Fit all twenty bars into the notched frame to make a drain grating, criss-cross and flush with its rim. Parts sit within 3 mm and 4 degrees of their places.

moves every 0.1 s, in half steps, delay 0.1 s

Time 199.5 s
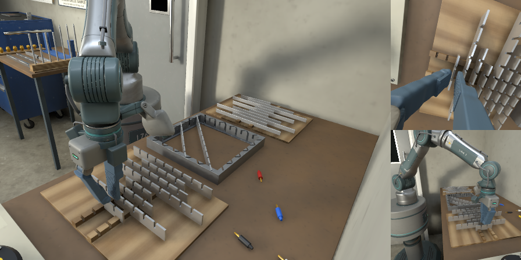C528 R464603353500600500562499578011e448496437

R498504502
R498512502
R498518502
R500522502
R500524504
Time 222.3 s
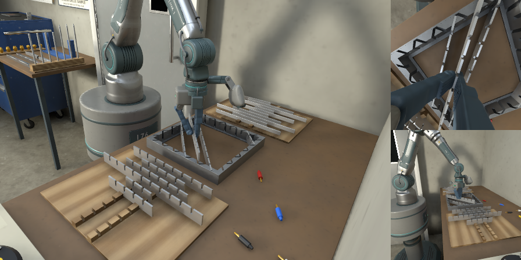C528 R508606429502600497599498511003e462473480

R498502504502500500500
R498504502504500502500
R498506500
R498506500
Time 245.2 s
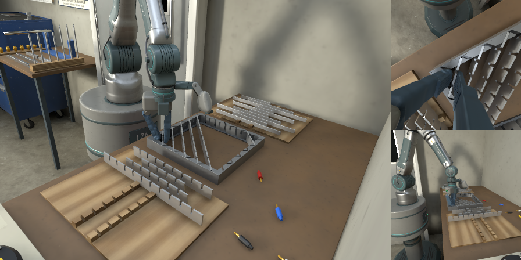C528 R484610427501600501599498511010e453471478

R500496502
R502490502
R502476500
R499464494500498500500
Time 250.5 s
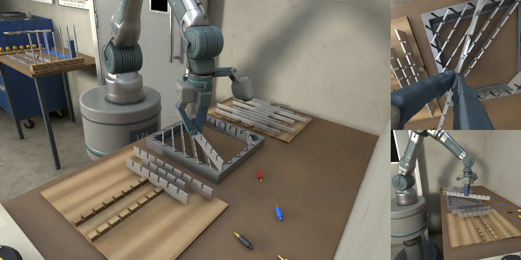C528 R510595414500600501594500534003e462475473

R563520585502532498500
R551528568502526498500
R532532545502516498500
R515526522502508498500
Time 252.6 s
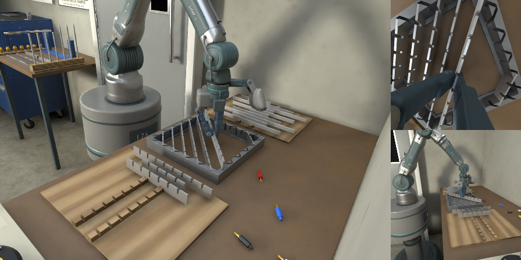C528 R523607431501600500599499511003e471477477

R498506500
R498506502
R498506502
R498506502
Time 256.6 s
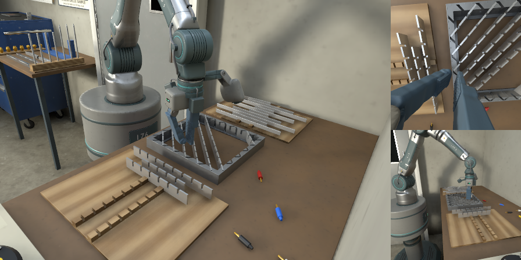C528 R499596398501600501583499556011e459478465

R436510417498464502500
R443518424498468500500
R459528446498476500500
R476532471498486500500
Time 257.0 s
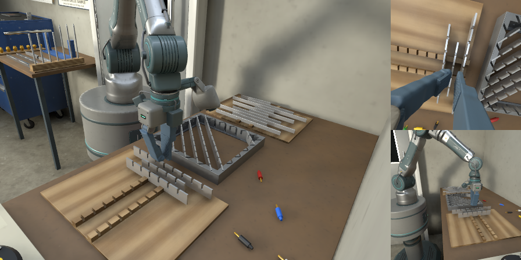C528 R487598383500600500567499574011e456482456

R491520489498494502500
hold
R500496504498500500500
hold
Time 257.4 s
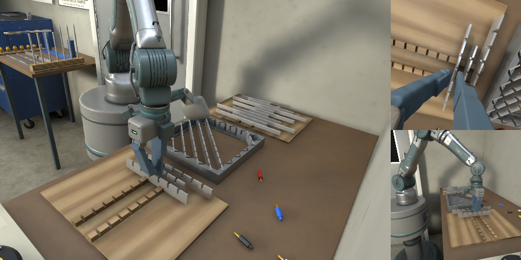C528 R484603378500600500562500578011e456485452

R500498502
hold
hold
hold
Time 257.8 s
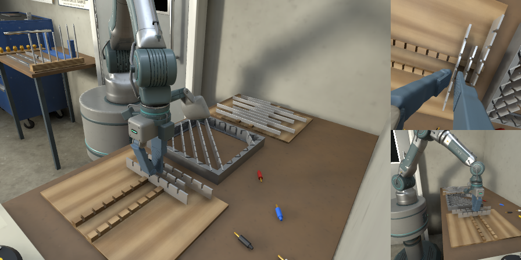C528 R484603378500600500562500578011e456485452

R500496504
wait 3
R500504502
R500512502
R500518504
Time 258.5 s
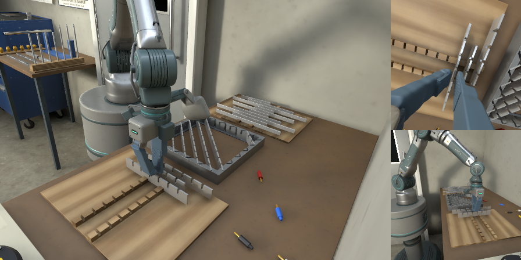C528 R484604378500600500562500578011e456485452

R500522504
R500524502
R500524500
R498516500500500500500
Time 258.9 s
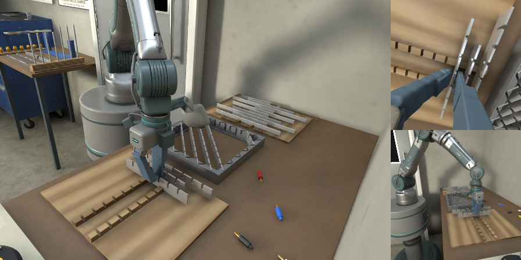C528 R484609378500600500562500578011e457487450

R496508500
R498502500
hold
hold
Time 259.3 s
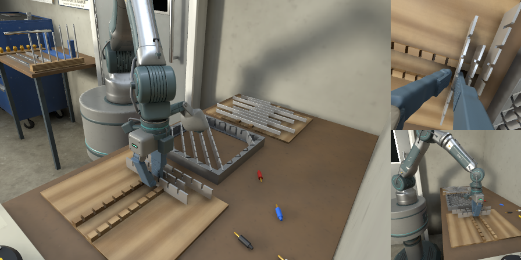C528 R484612378500600500562500578011e457489448

hold
R498496502500500500489
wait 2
R500498502
hold
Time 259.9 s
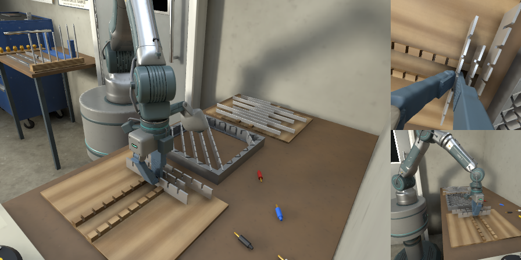C528 R484612378500600500562500578003e457489448

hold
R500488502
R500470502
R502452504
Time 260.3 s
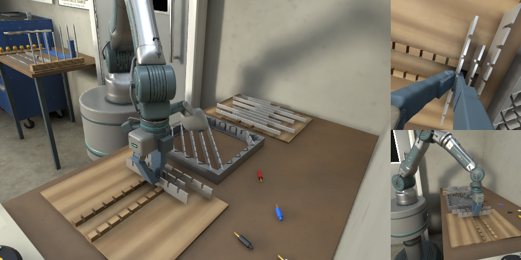C528 R484609378500600500562500578003e457488449

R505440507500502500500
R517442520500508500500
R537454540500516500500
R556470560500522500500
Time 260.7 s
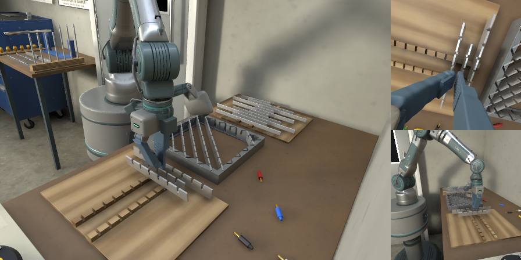C528 R486599380500600500565500576000e456484454

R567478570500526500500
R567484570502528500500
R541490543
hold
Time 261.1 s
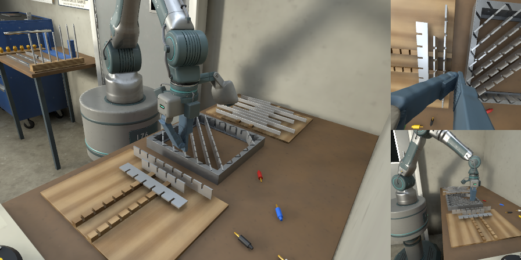C528 R500595394500600500578500562000e460480463

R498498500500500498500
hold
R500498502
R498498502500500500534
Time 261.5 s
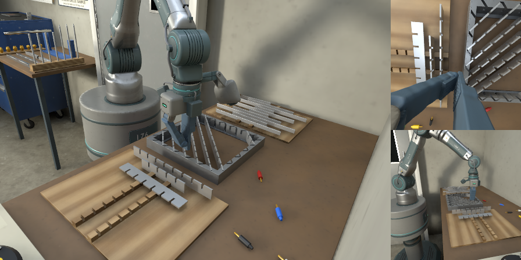C528 R500595394500600500579500562000e461479464

R491500493502496498500
R479502480505492493500
R463508464512486486500
R450514454516480482500
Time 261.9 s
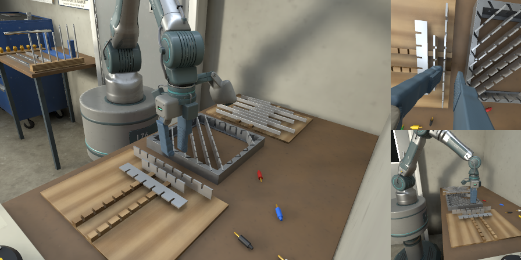C528 R497596391504600503576495565034e460480462

R443520446518478482500
R445526448518480482500
R461532462513484488500
R478536483507490493500
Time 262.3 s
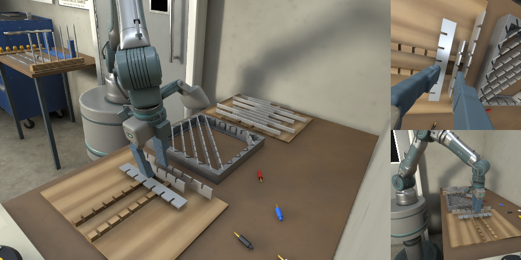C528 R486601380516597518563476574034e453488448

R494524497
hold
hold
hold
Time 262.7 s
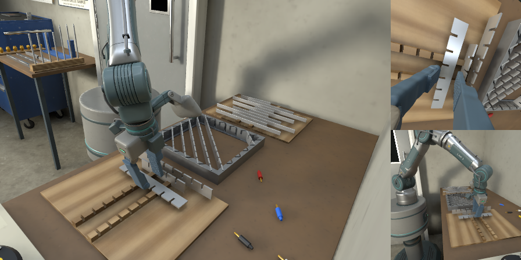C528 R484606378517596520561474575034e452492442

hold
R498500502
R498504502
R498508502
R498508502500500502500
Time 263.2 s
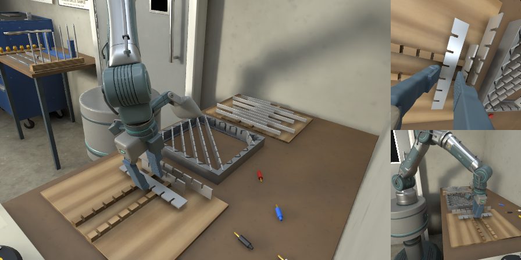C528 R484607378517597520561474575034e452493442

R498506502
R498504502
R498504502
R500502502
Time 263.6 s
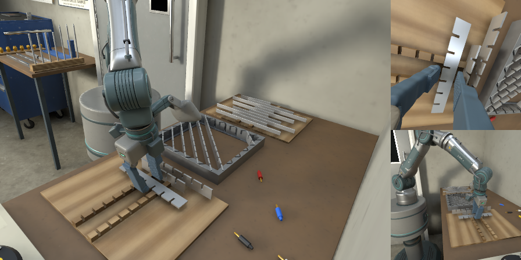C528 R484609378516597520561474575034e453494441

R500502502
R500502504
R500504504
R500504502
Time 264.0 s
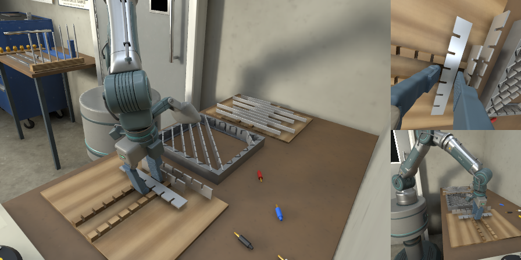C528 R484610378516597520561474575034e453494441

R500504502
R500504502
R500504504
R500502504
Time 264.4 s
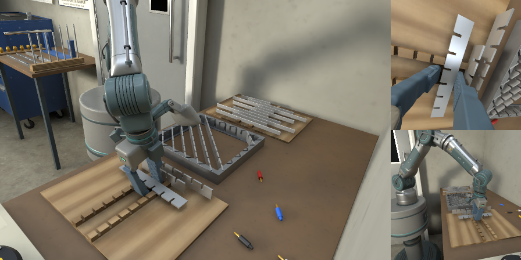C528 R484611378516597520561474575034e453494440

hold
hold
R498498500
hold
R498498500
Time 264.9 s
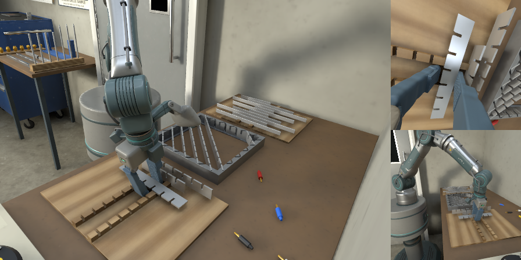C528 R484612378516597520561474575034e453495440

hold
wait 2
R498496502500500500483
hold
hold
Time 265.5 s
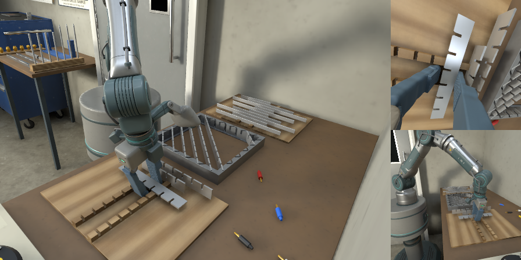C528 R484612378516597520561474575032e453495440

hold
hold
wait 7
R500496502
R500492502
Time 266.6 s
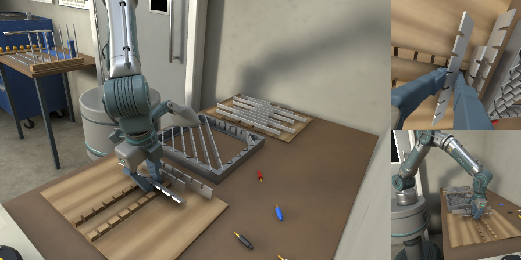C528 R484612378516597521561474575017e453495440

R500486502
R500480504
R500478504
R500476502
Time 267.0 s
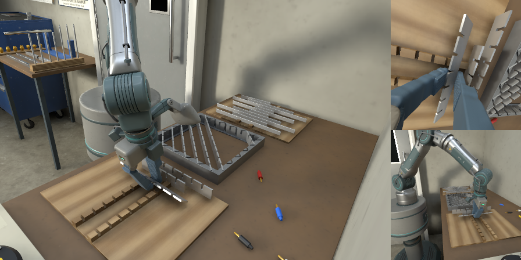C528 R484609378516597521561474575017e453494441

R500476502
R498478502
R498486502
hold
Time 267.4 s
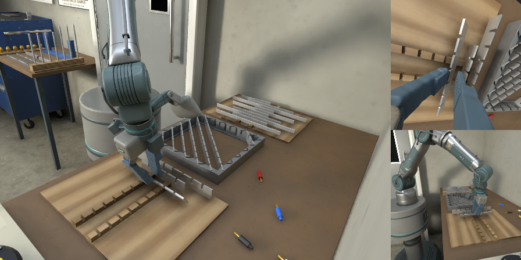C528 R484605378516597520561474575017e452492442

hold
hold
R498496500503500496500
R496496497509498491500
R495498495511498491500
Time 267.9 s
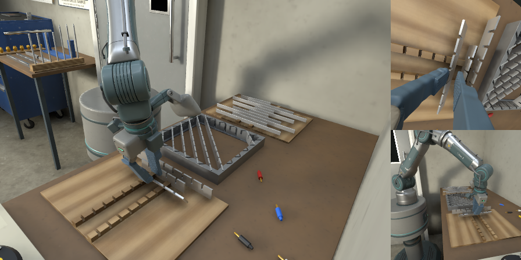C528 R483605378518596522560471575017e451494441

R496500497513498490500
R500502500516500486500
R500506502520500483500
R501508506518500486500
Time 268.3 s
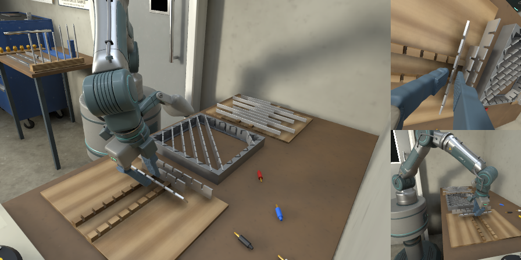C528 R483605376525592531557460572017e450498436

R503508506513500490500
R503506508509500493500
R503508506505500495500
R503508506
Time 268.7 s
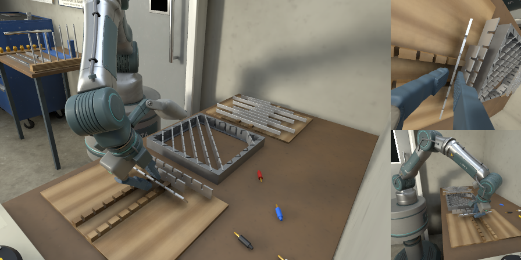C528 R483607377532585541553448567017e448504431

R501506506
R500506504500500500500
hold
R500500502
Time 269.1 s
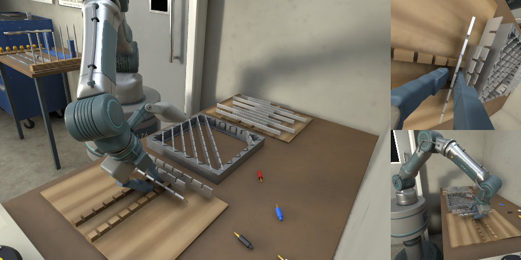C528 R483609378533585542552447566017e448505430

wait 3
R500496502500500500483
hold
hold
R498498504
hold
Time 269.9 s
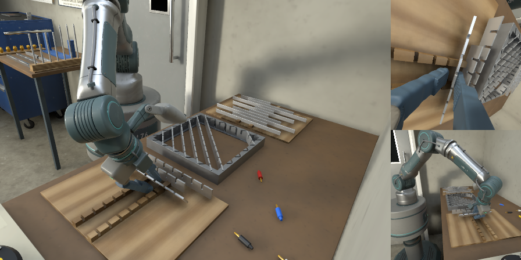C528 R483610377533584542552447566017e448505430

hold
hold
hold
hold
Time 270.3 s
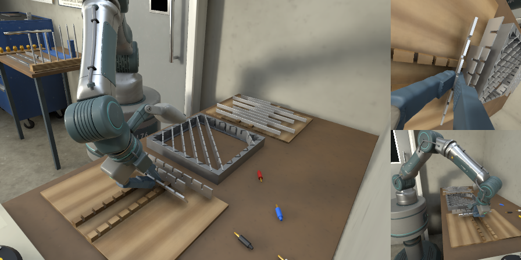C528 R483610378533584542552447566003e448505430

hold
hold
hold
R500494502
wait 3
R496492500
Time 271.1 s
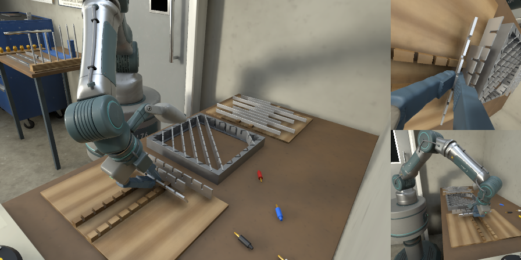C528 R483609378533585542552447566003e448505430

R496484498
R496468498
R500454502
R505446507498502500500
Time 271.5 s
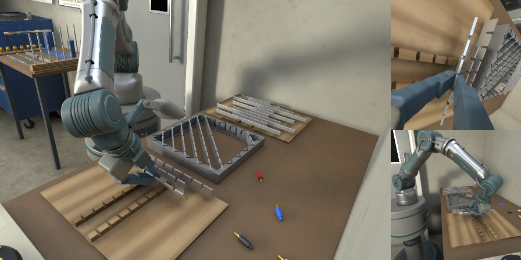C528 R483605377533585542552447566003e447504431

R514446516496506502500
R535454536495514507500
R555464554489520509500
R566476567487524512500
